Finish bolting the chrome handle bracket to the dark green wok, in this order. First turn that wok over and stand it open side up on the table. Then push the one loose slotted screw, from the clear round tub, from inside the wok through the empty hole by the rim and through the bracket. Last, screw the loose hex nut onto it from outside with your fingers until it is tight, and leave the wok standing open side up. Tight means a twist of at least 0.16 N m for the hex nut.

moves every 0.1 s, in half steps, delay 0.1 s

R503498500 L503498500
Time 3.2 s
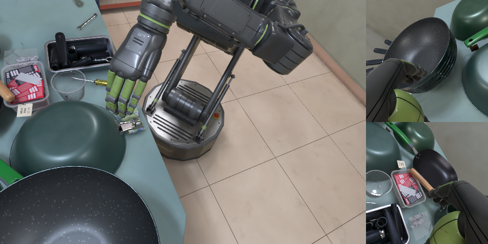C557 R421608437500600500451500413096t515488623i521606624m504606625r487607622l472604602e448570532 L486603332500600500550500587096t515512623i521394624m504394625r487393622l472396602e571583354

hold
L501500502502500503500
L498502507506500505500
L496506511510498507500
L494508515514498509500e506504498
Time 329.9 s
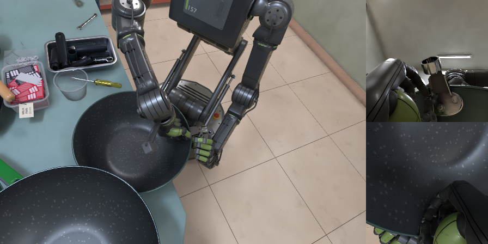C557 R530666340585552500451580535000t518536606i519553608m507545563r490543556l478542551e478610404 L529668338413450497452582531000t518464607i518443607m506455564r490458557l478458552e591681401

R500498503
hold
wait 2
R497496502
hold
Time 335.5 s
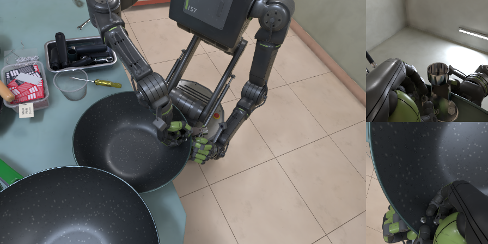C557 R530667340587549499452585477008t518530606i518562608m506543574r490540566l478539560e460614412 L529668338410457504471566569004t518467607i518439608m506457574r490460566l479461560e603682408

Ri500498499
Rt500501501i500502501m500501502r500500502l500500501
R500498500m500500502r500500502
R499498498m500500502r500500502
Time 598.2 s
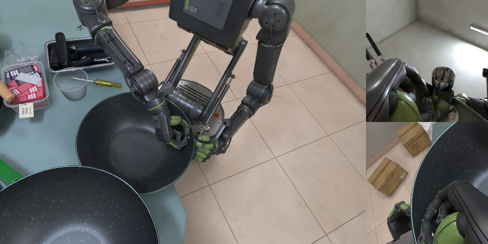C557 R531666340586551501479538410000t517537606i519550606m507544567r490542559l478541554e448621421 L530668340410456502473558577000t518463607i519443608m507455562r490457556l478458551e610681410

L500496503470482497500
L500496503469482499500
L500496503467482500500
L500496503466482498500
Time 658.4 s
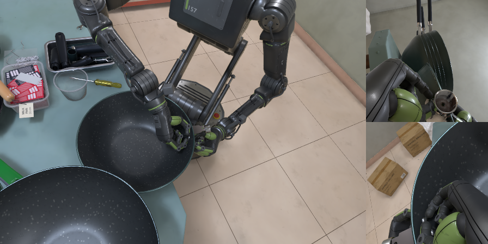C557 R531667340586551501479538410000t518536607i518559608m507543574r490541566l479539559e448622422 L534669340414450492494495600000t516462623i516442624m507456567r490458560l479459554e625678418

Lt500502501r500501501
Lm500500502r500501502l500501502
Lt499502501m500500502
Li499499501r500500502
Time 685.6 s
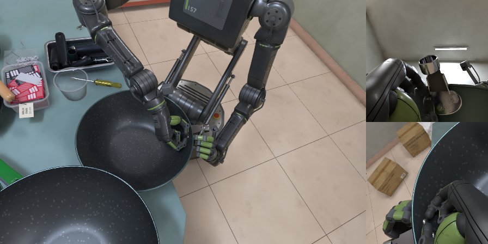C557 R531667340586551501479538410002t515534605i519557608m507545563r489542556l478542551e448622422 L530667340409458499460585534003t519466607i519442607m507455563r490457556l478458551e600681402

L501498502500500500500m500501505r500501504l500501504
L501498502511506502500t499500499m500502507l500501503
L501500502524514502500i500499500m500501507r500502506l501502505
L500500503530516503500m500500506r500500504l500500503
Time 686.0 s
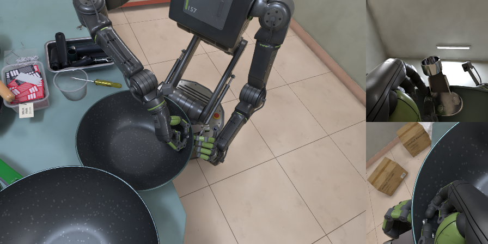C557 R531667340586551501479538410003t515533606i518558608m507545563r489542556l478542551e448622422 L530667340410457499460582540003t518467606i518440607m507457569r490458560l478460554e600681403

L498498501530516503500m500499503r500499503l500500503
L498498501530516503500m500500502r500500502l500500502
L500498503530514503500
L500500503530514503500r500501501
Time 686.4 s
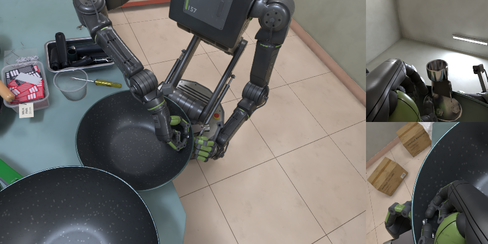C557 R531667340586551501479538410003t515533606i518558608m507545563r489542556l478542551e448622422 L530668340411455500465570563004t518467606i518439608m507457573r490459564l478460558e604682407

L501500502527516502500r500501501l501500501
L498498501527516502500m500499501r500501501
L498498501530516503500r500501501
L500498503530516503500r500500501l500501501
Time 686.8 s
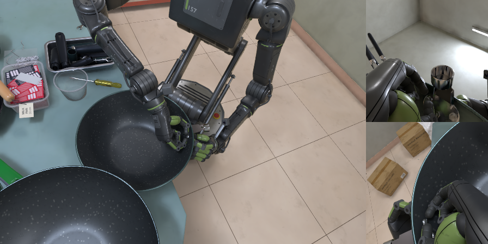C557 R531667340586551501479538410003t515533606i518558608m507545563r489542556l478542551e448622422 L530668340411454501473554580004t518467606i518439608m507457574r490460565l479460559e609682410

L500498503530514503500
L500498503530514503500
L500500503528516501500
L498498501527516502500e520496510
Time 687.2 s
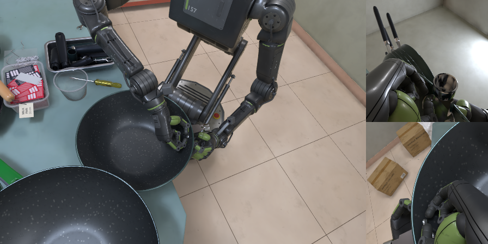C557 R531667340586551501479538410003t515533606i518558608m507545563r489542556l478542551e448622422 L530668340412452501483533593004t518467606i518439608m507456574r490460566l479461560e614681413

L498498501528516504500
L498498504530516503500
L498498504527514502500
L500498503516508501500
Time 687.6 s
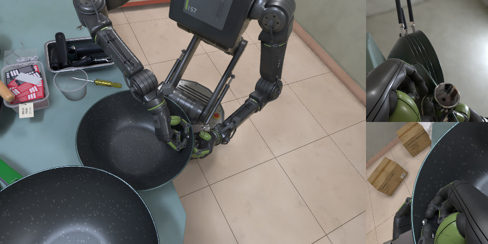C557 R531667340586551501479538410003t515533606i518558608m507545563r489542556l478542551e448622422 L530668340413450501494511599004t518467606i518439608m507456574r490460566l479461560e619680414

hold
hold
hold
L501498502500500500500
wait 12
Lt500499500i500501500
L497496502t500496500i501505500
hold
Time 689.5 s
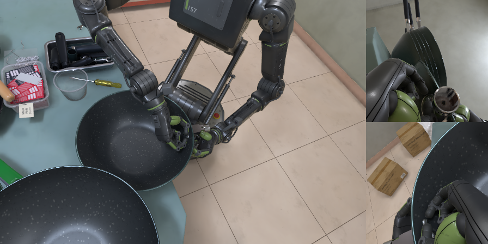C557 R531667340586551501479538410003t515533606i518558608m507545563r489542556l478542551e448622422 L530668340414450500496506600004t518467606i518439608m507456574r490460566l479461560e621679414

L498496504t500501500i501505500
L497496502i500505500
R502500503 Lt500500499i500501499l500500499
L495494504t500496498i500502498m500500497r500500498l500499498
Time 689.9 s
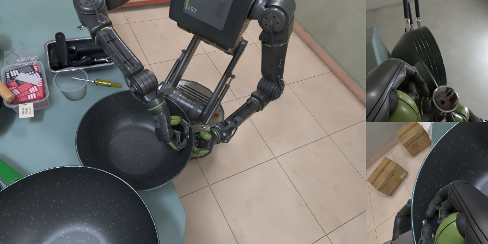C557 R531667340586551501479538410004t515533606i518558608m507545563r489542556l478542551e448622422 L529668340414450500496506600001t518466606i519445608m507456574r490460566l479461560e621679414

L492494503r500500497l501500497
R504500502 Lt500496499i500503499m500500497l501500497
L494494502i501504499m500500497r500500497l501500497
Lt501495499i501505499m500500497r500500497
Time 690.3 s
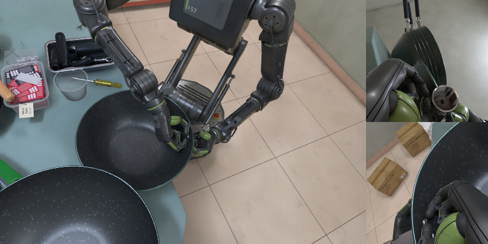C557 R531667340586551501479538410003t515533605i518558608m507545563r489542556l478542551e448622422 L529668340414450500496506600000t518465605i519444607m507456572r490460563l479461557e621679414

Lt501494498i501505498m500500497r500500497l500500498
Lm500500497r500500497l500500498
hold
Lm500500497r500499498l500499498
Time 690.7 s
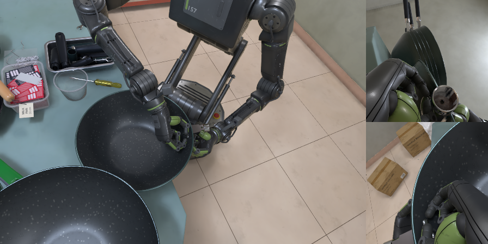C557 R531667340586551501479538410003t515533605i518558608m507545563r489542556l478542551e448622422 L529668340414450500496506600000t518465606i519444607m507456567r491460559l479461554e621679414

hold
Lm500500497r499499498
Ri499499501
Rt500500501 Lm500499498r499499499l500499499
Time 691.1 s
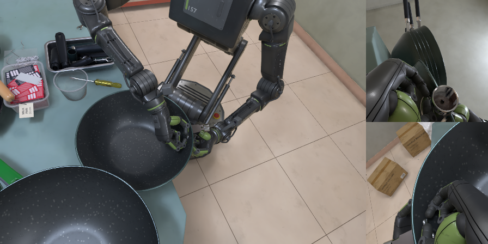C557 R531667340586551501479538410003t515533605i518558608m507545563r489542556l478542551e448622422 L529668340414450500496506600000t518465606i519444607m507456564r490459557l479460552e621679414

Lt500492496i501508496m500499500r500498499
Lt501489495i502510495m500500502r500499500l500499500
R506502505 L494494502t501488494i502511494r500500502l500500501
L494492502t501487494m500501502l501501502
Ri500501500 L492490503497498500500t501487493i500512493m500500502
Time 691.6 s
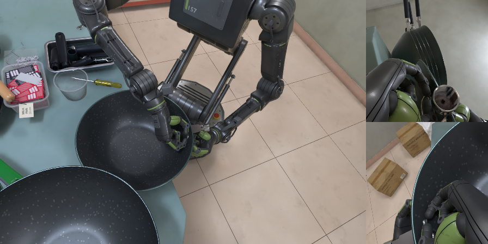C557 R531667340586551501478538410003t515534606i518557608m507545563r489542556l478542551e448622422 L529668340413450500496506600000t518465606i523444607m507456565r490458558l478459552e621679414

L492490503486494498500t501486493
L492492503476490498500t503486492i499513492
L492494503470488497500t504485492
Rt501499501 L494494502470486497500
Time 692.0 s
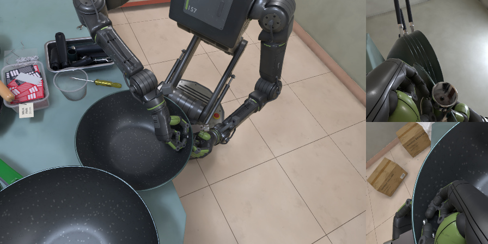C557 R531667340586551501478538410002t515534605i518558608m507545563r489542556l478542551e447622422 L529668340413451501491517598000t517465606i519444607m507456567r490458559l479460553e619680414

L494492502470486497500t502483490i502515491m500500499
L494492502470486497500
Rt500498501 L495490504470486497500
Ri499501501 L494490505470486497500t501481489i503516490r500500499l500499499
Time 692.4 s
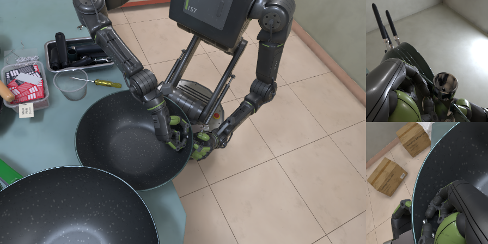C557 R531667340586551501478538410003t515534605i518558608m507545563r489542556l478542551e447622422 L529668340412453502481538591001t519466606i520444607m507456566r490458559l479460553e614681413

L494490505470486497500
L492492503472488496500t500480488i503517489m500500499
Rt501499501 L492492503482492499500
Lt500479486i504518488r500499499
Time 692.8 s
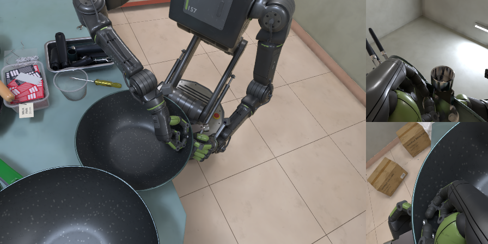C557 R531667340586551501479538410003t515533605i518558608m507545563r489542556l478542551e447622422 L529668340411455502474555580001t520466607i519444607m507456565r490458558l478459552e610682410

L492492503497500500500
Lt500478486i504519487m500500499
hold
Lt500477484i505520486r500500499l500500499
hold
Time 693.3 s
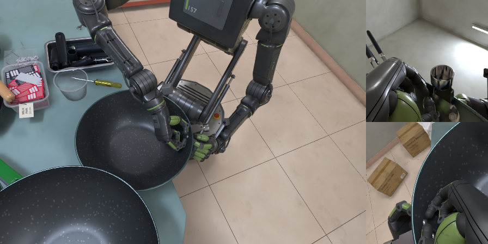C557 R531667340586551501479538410003t515533605i518558608m507545563r489542556l478542551e447622422 L529668340411455502474556579001t520465607i519444607m507456564r490457557l478459552e609682410

Rt501499500 Lt500476483i505521485m500499499
Ri499502501
hold
Rt501500500
hold
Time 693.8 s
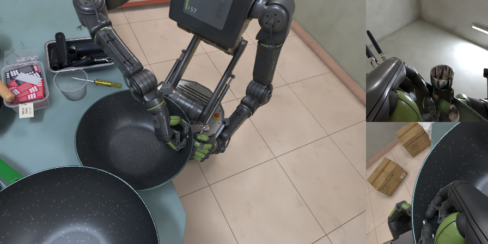C557 R531667340586551501479538410003t515533605i518558608m507545563r489542556l478542551e447622422 L529668340411455502474556579001t520465607i519444608m507455563r490458557l478459551e609682410

hold
hold
Rt501500499
hold
hold
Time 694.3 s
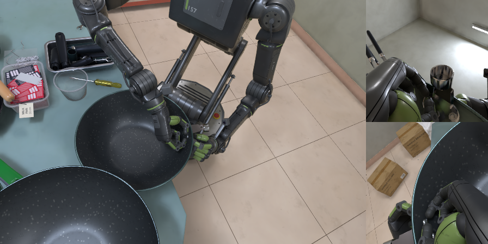C557 R531667340586551501478538410003t515533605i518558608m507545563r489542556l478542551e447622422 L529668340411455502474556579001t520465607i519444608m507455563r490458557l478459551e609682410

Rt503499501i499503501m500499503r500499502l500499502
Ri500501500m499498511r501498510l501497508 L495492504t499480486i504518488m500500499r500499499l500499499
Rt502502501i500498499m499499509r500498508l501498506 Lt498484489i503515491r500499498
Ri501495498m500500502r500500502l501500501 Lt497488492i502511494
